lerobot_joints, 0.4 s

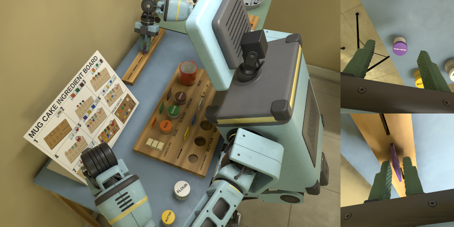R joints 118 37 -75 55 -76 91 -72, 660 -281 54, 0 42 -91, -100 -1 0, 18. L joints 131 80 -74 111 100 -112 -3, 414 447 146, 0 0 -100, -59 -81 0, 64. Torso joints 323. Base. Camera 143 640 941, 22 -54 -81, -93 -37 -1
{"right_j1.pos": 118.4, "right_j2.pos": 37.1, "right_j3.pos": -74.8, "right_j4.pos": 55.4, "right_j5.pos": -76.3, "right_j6.pos": 90.7, "right_j7.pos": -71.7, "right_grip.pos": 17, "left_j1.pos": 130.5, "left_j2.pos": 80.4, "left_j3.pos": -73.9, "left_j4.pos": 111.1, "left_j5.pos": 100.3, "left_j6.pos": -111.9, "left_j7.pos": -3.0, "left_grip.pos": 58, "t1.pos": 322.8, "forward.pos": 0.0, "left.pos": 0.0, "turn_left.pos": 0.0}

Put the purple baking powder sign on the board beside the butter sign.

{"right_j1.pos": 118.0, "right_j2.pos": 36.9, "right_j3.pos": -74.8, "right_j4.pos": 55.0, "right_j5.pos": -76.4, "right_j6.pos": 90.5, "right_j7.pos": -72.5, "right_grip.pos": 0, "left_j1.pos": 130.5, "left_j2.pos": 80.4, "left_j3.pos": -73.9, "left_j4.pos": 111.1, "left_j5.pos": 100.3, "left_j6.pos": -111.9, "left_j7.pos": -3.1, "left_grip.pos": 58, "t1.pos": 322.9, "forward.pos": -0.3, "left.pos": -0.2, "turn_left.pos": 0.0}
